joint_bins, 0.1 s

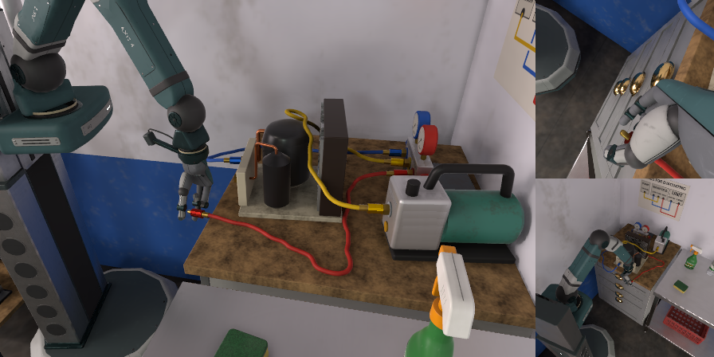R joints 28 37 113 28 -91, 430 -239 218, -25 -55 -80, 38 70 -60, 21, tips 15 22 125, 16 72 126, 6 44 74. Torso joints 680. Base. Camera 612 -918 735, 0 85 -53, 100 -1 -2

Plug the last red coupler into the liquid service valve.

128 135 113 147 119 57 128 128 128 128 128 128 128 128 128 128 128 128 128
